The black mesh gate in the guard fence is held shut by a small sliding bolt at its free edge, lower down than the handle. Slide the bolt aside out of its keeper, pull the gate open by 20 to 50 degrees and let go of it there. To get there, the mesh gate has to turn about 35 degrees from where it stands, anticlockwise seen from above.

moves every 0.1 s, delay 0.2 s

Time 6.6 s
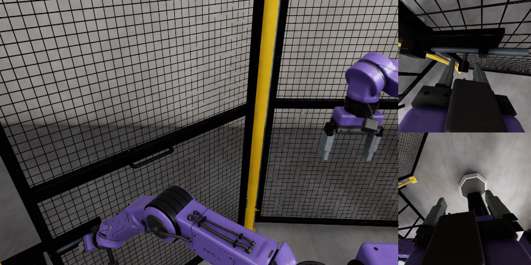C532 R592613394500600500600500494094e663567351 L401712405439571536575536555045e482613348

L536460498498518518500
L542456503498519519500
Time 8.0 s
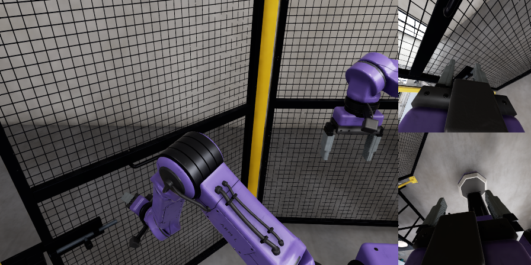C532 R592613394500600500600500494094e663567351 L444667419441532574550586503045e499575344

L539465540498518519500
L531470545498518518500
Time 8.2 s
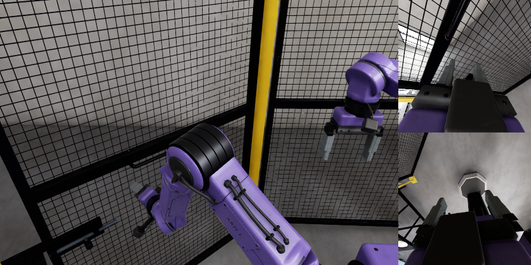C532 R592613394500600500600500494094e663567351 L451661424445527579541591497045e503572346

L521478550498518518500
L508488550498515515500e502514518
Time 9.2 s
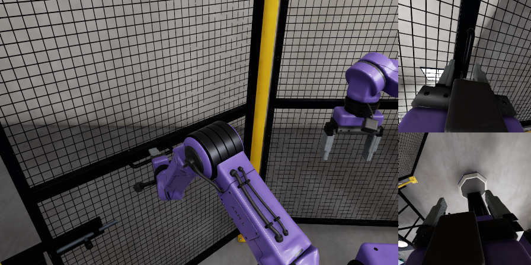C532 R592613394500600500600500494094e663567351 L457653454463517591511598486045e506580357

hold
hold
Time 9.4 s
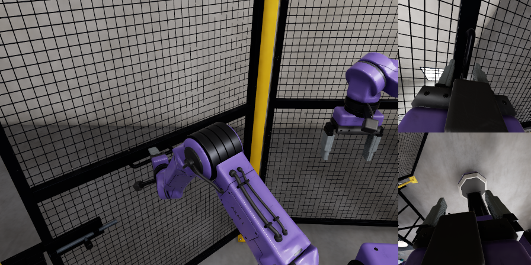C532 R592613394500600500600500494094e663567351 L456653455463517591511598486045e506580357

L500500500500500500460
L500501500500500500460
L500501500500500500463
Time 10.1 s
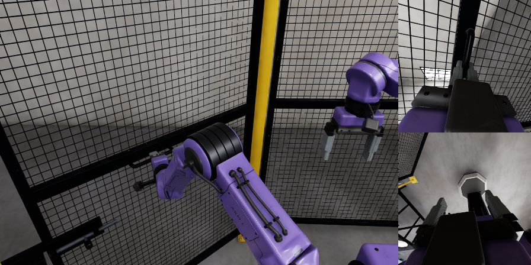C532 R592613394500600500600500494094e663567351 L456653455463517591511598486014e506580357

L517500482500495500500
L525500475499493500500
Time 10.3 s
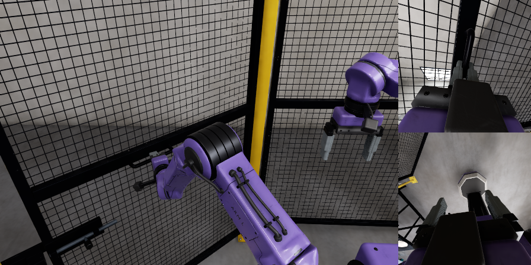C532 R591613394500600500600500494094e663567351 L457653454462517591511598486014e507579357

L532500469499492500500e527481499
L538500465499491500500e531480499
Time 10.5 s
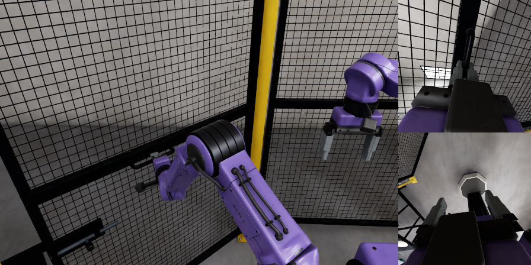C532 R591613395500600500600500494094e663567351 L459653452460517590511598487014e510577357

L542500463500490500500e535480499
L545500464500490500500e538482500
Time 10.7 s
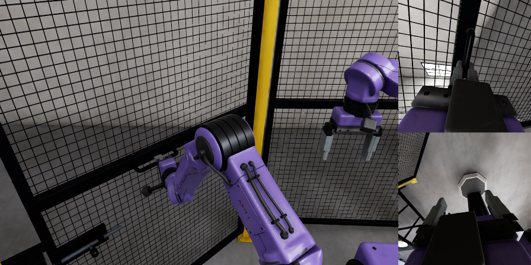C532 R591613394500600500600500494094e663567351 L464653446455517588512598487014e515573357

L546500465500490500500e539485500
L547500467500490500500e539487499
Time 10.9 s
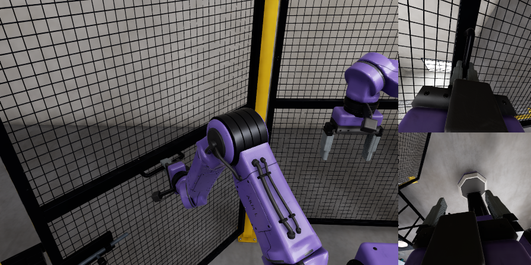C532 R591613394500600500600500494094e663567351 L471653440449517584513598488014e522570357

L548500468500490500500e539489498
L549500470500490500500e538491497
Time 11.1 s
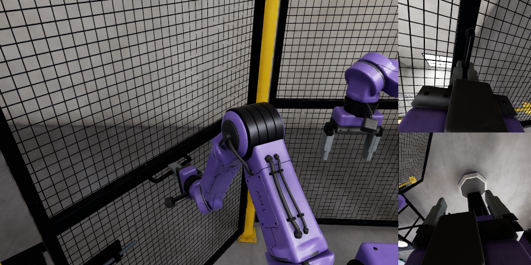C532 R591613394500600500600500494094e663567351 L479653435444517581514598489014e528567357

L551500471500490500500e537493496
L552500473500490500500e535495496
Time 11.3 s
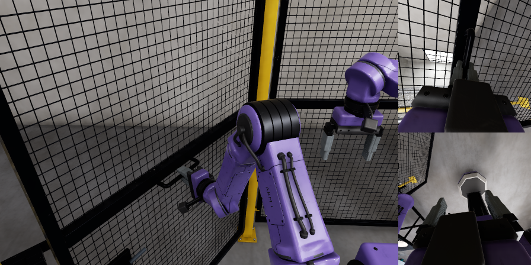C532 R591613394500600500600500494094e663567351 L486653429439517577515598489014e535566357

L553500474500490500500e533496496
L551500477500491500500e530498497
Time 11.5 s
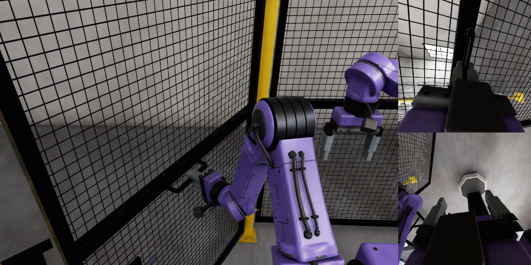C532 R591613394500600500600500494094e663567351 L494653425434517573515598490014e541565356

L548500480500491500500e527500497
L541500484500493500500e522501498
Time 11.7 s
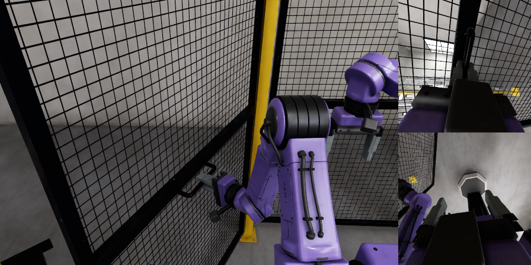C532 R591613394500600500600500494094e663567351 L503653420429518568516598491014e546564355

L533501489500494500500e518502499
L523501493e512502500
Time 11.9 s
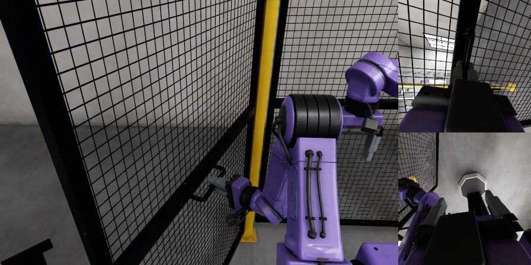C532 R592613394500600500600500494094e663567351 L511653417425518564517598492014e550564355

L515501497500498501500
L507501499
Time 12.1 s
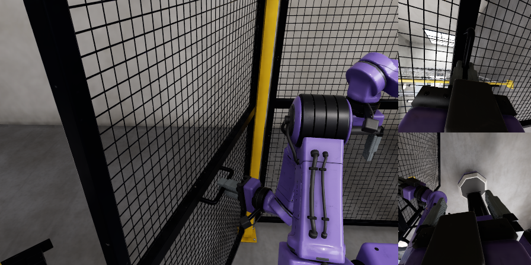C532 R592613394500600500600500494094e663567351 L516653415423518561517598493014e553564355

hold
hold
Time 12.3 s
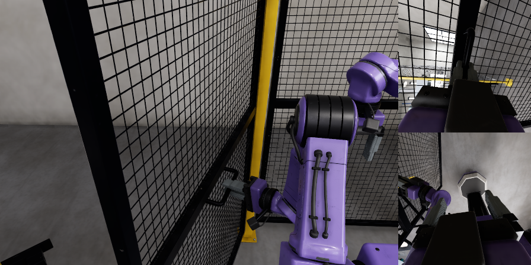C532 R592613394500600500600500494094e663567351 L519653414422517560517598493014e554564355

hold
L500500500500500500500
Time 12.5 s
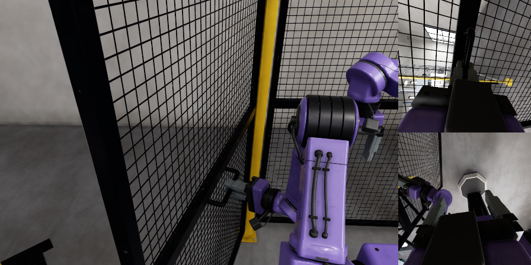C532 R592613394500600500600500494094e663567351 L519653414422517560517598494014e554564355

hold
hold
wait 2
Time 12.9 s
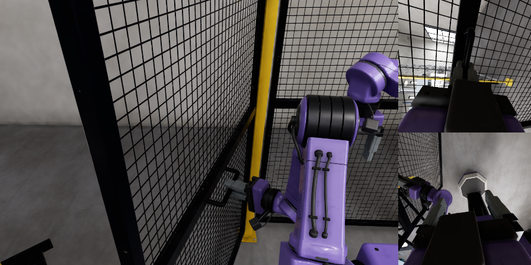C532 R592613394500600500600500494094e663567351 L519653414422517560517598494014e554564355

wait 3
L500500500500500500532
hold
hold
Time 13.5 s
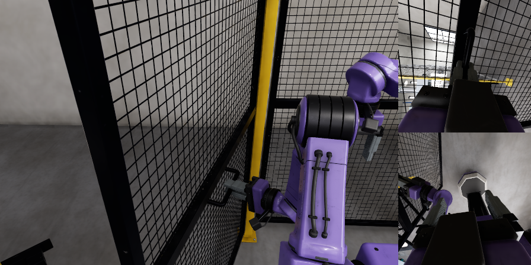C532 R592613394500600500600500494094e663567351 L519653414422517560517598494014e554564355

hold
hold
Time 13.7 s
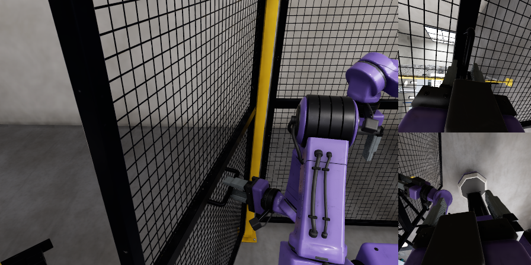C532 R592613394500600500600500494094e663567351 L519653414422517560517598494046e554564355

L503500498499500499500
L508499495496500499500
L517498488493500497500
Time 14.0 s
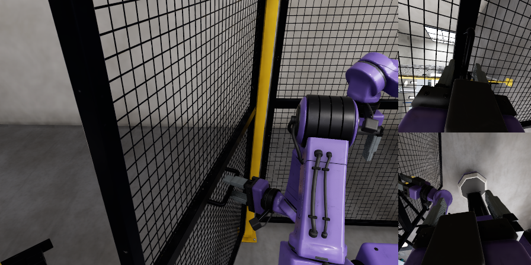C532 R592613394500600500600500494094e663567351 L519653414422517560517598493046e554564355

L527497480490499496500
L534497474488499495500
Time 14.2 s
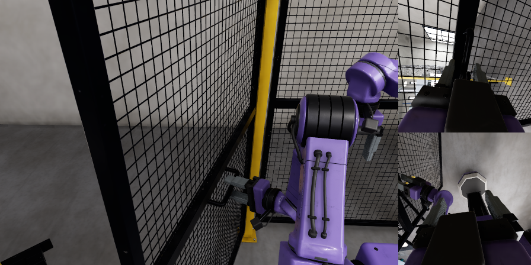C532 R592613394500600500600500494094e663567351 L521653413422520559518598490046e553563353

L538497472487498495500
L534498475488499496500
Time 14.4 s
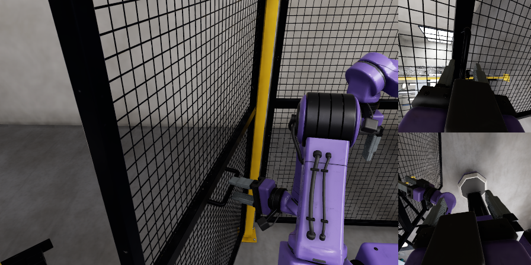C532 R592613394500600500600500494094e663567351 L528652408423527557521596483046e553561350

L526499481491499497500
L516500489494499498500
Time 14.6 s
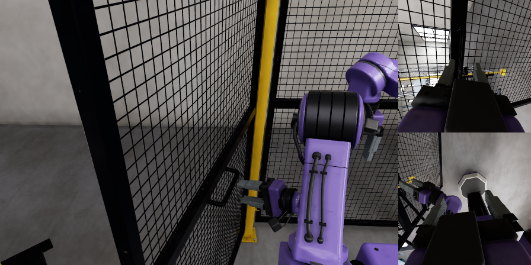C532 R592613394500600500600500494094e663567351 L532652405423532555523595478046e552559347

L508500495
hold
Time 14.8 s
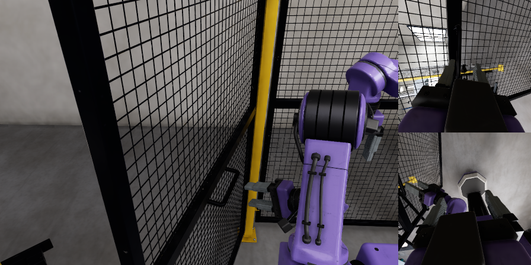C532 R592613394500600500600500494094e663567351 L536652402423535553525593474046e551558346

hold
hold
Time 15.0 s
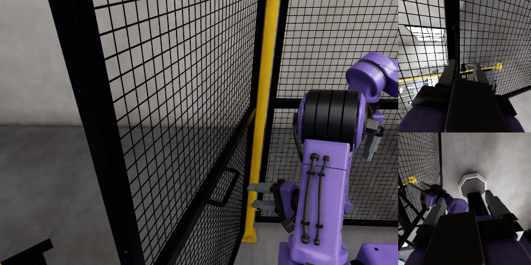C532 R592613394500600500600500494094e663567351 L536652402423536553525593473046e551558345

hold
hold
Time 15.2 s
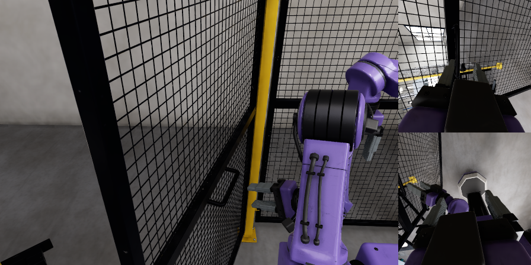C532 R592613394500600500600500494094e663567351 L536652402423536553525593473046e551558345

hold
hold
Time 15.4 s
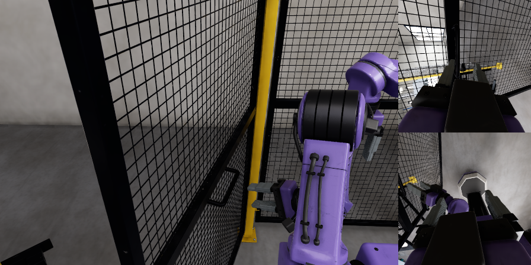C532 R592613394500600500600500494094e663567351 L536652402423536553525593473046e551558345

hold
hold
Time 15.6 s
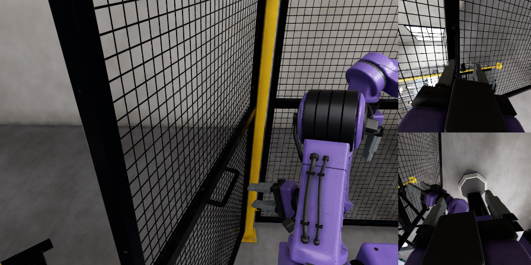C532 R592613394500600500600500494094e663567351 L536652402423536553525593473046e551558345

hold
hold
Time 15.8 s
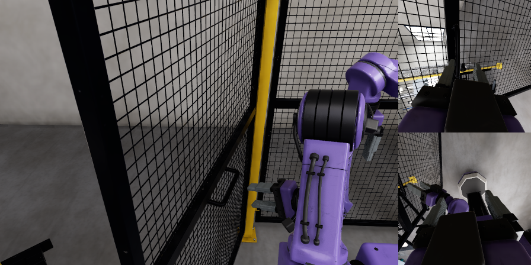C532 R592613394500600500600500494094e663567351 L536652402423536553525593473046e551558345

done
